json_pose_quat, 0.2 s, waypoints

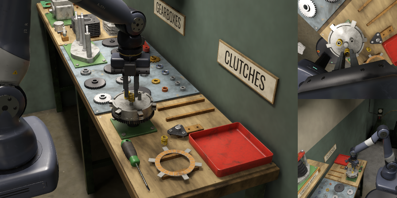R 430 78 137, -1 -1 -100, 92 -40 0, 17. Base. Camera 83 -880 715, 33 79 -51, 92 -39 0
{"arm": {"position": [0.430, 0.078, 0.137], "rotation": [0.001, 0.836, 0.549, -0.005], "gripper": 0.017}, "base": [0.000, 0.000, 0.000]}

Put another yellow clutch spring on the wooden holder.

{"arm": {"position": [0.429, 0.078, 0.161], "rotation": [0.000, 0.838, 0.546, -0.005], "gripper": 0.012}}
